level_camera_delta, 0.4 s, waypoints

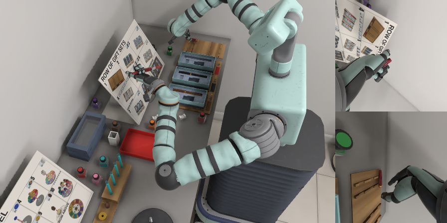R 117 1066 1333, 59 80 11, -19 1 98, 13, tips 13 21 105, 13 58 105, 6 36 62. L -123 781 843, -37 -77 51, 51 -63 -59, 0, tips 45 -84 65, 19 -39 47, 4 -38 45. Base. Camera 1142, 0 79 61, 100 0 0

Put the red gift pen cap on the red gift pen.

R524535563501552502500t500500500i500500500m500500500 L500500500500500500500t500500500i500497500m500497499 B500500500
